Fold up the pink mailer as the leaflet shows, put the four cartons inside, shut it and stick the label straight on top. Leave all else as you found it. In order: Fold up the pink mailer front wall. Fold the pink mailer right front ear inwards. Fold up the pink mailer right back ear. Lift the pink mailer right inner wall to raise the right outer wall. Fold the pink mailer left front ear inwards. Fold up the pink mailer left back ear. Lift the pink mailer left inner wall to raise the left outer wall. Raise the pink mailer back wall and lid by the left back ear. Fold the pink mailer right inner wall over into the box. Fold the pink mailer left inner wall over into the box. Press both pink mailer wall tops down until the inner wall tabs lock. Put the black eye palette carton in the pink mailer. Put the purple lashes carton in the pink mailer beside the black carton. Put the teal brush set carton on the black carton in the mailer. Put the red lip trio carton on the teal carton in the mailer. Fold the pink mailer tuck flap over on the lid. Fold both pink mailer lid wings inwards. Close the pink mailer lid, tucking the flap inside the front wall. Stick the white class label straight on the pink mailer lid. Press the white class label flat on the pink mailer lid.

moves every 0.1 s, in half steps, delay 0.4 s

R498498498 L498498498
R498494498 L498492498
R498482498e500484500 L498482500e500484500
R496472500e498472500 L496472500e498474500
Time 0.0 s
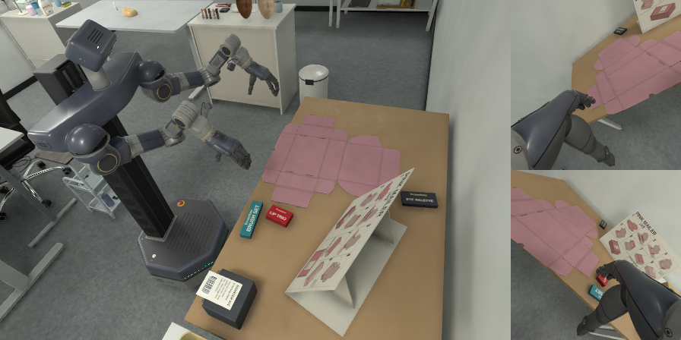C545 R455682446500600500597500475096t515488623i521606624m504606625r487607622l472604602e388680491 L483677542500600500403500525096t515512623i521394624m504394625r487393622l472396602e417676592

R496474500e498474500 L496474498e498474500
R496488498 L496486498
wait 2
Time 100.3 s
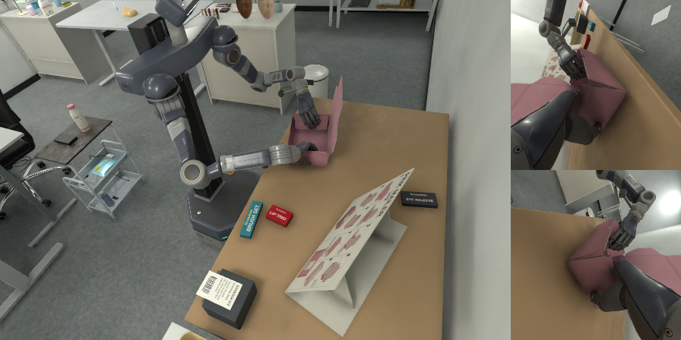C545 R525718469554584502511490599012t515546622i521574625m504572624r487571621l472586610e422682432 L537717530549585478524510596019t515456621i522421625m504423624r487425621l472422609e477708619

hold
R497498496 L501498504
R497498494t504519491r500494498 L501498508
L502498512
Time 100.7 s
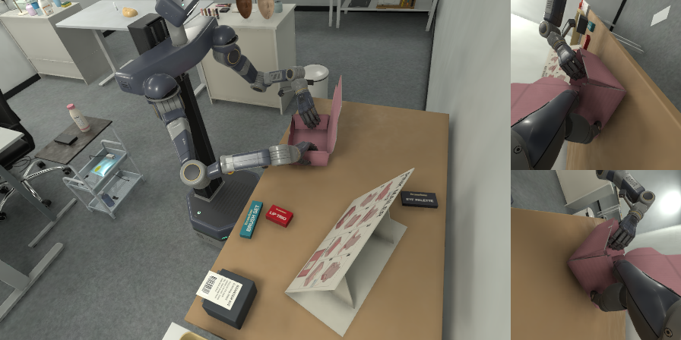C545 R525718469554584502511490599012t515546622i521574625m504572624r487571621l472586610e422682432 L537717531549585478525510596016t515455621i521423625m504424624r488426621l472423609e477708619

R497500492 L502498512i500519496m500508498r500505499l500501500
R496500491 L502498510t505485493r500506499
hold
Rt504517492i499483496m500491498 Lt505486494m500509498l500502500
hold
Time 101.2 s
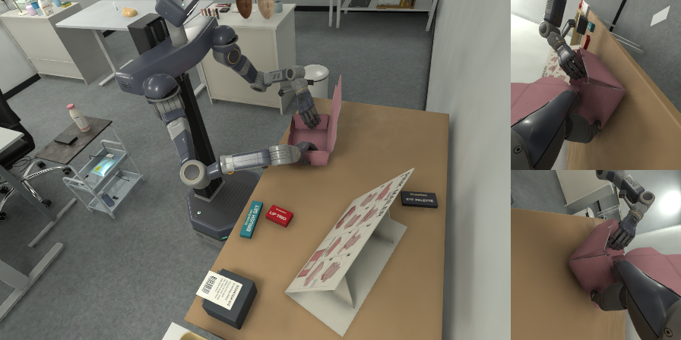C545 R525717469554584503511490599011t515548622i521574625m505573624r487571621l472586610e422682432 L537717531549584478525510596014t515453621i521423625m504424624r488426622l472423609e477708619

hold
R498500490 L502498512
R497500486 L503498514i499519495r500506498l501502500
L504498513
Lm500509497l500501500
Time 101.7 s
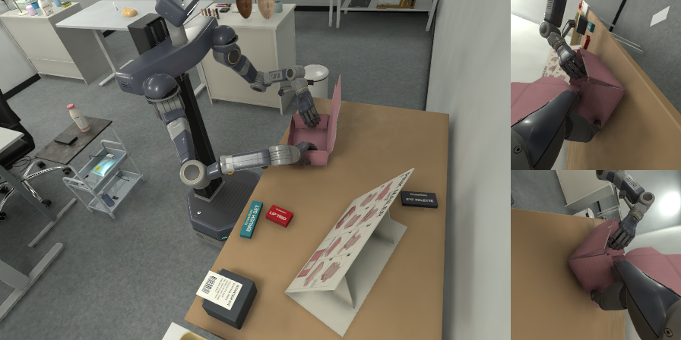C545 R525718469554584503511490599010t515548622i521574625m504573625r487571621l472586610e422682432 L537717532549585478525510596013t515452621i522424625m504425624r488427621l472425609e476708619

Lt506487494
Ll500499500
hold
R497500484 L504498513
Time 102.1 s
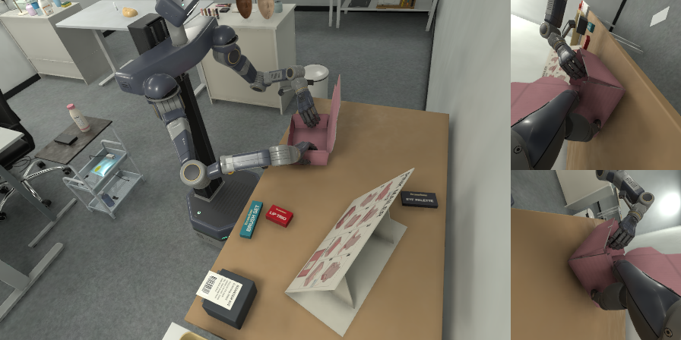C545 R525717469554584503510490599009t515549622i521574625m504573625r487572621l472586610e422682432 L537716532549585478525511596012t515452621i522424625m504425624r488427621l473427609e476708620

R497500482 L505498515l500501500
hold
Rm500490497 Lt505488495
Rt504524487i499484497m500491498r501497500 Lt503480489i499516497m500506499r500503500l500499500
hold
R497500482t504523487 L504498513r500504499
Rr500495499 L505498515i499518496m500508498r500505499l500501500
R497500482t505521488m500489497 Lt505482489
R496500480t505522487m500490497r500495499 L505498515t504481489i499517496r500504499
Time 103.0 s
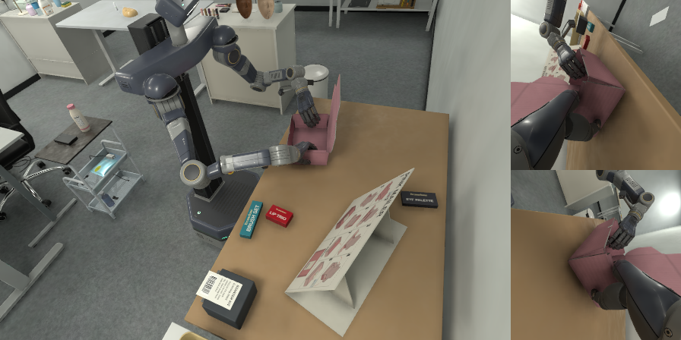C545 R525718469554584503510490599009t515550621i521575625m504574625r487573621l472586610e422682432 L537716533549585478525510596011t515451621i522424625m504425624r488426621l472426609e476708620

hold
hold
R496500478 L505498515
L507498517
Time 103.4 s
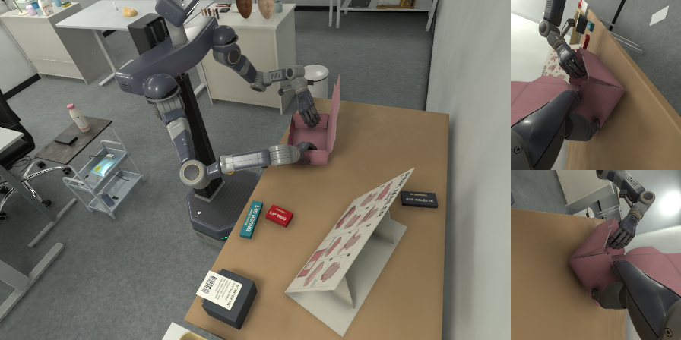C545 R524718469554584502511490599009t514552621i521576625m504575625r487574622l472586610e422682432 L537716533549585479524510596011t514449620i521423625m504424625r488425621l472426609e476708620

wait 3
R498496478492502501500 L507496515508500497500e512486512
R498494478482502503500 L507492515515500495500
R496494480478500504500e508466486 L504492513520500496500t504483490m500508498
R497496482480500504500t504519488r501495499 L504492513520500496500
R499496484486502503500t503518489 L506494513511500496500t503486492i499519497m500509498
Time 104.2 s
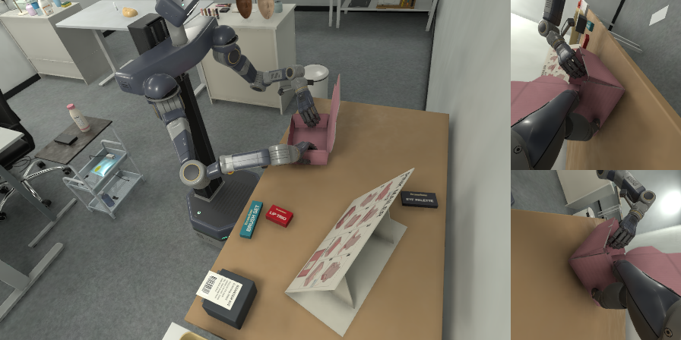C545 R524717469553585501511491599009t514552621i521576625m504575625r487574622l472586610e422682432 L537716533549585480524508597010t514449620i521423625m504424625r488425621l472426609e476708620

Lt503487492i499520496
R497500482i500480495 L504498511i499521496
hold
Rm501488497 L504498511504496499500i500521496
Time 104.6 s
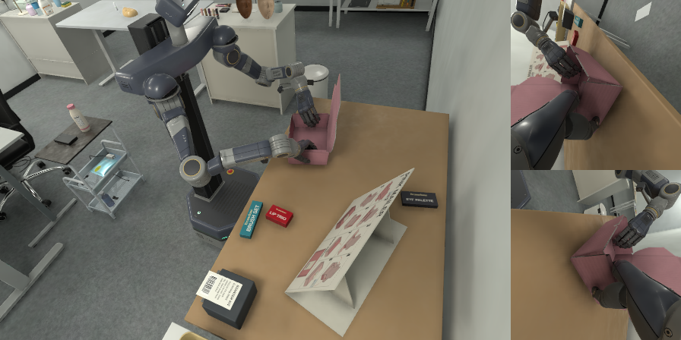C545 R524716468551585490510505599007t516555620i521578626m504576625r488574621l472586610e424676430 L537715534551585491526494597008t515445618i521421625m504423625r488425621l472426609e484702621

R497500482488504502500 L506498513512496498500t502488493
R496498480482504503500t502517489 L507496515517498495500
R496498480486504503500m500488497 L507496517513498496500
Rt503517489i499480496m500489497 Lt503487492i499520496m500509498
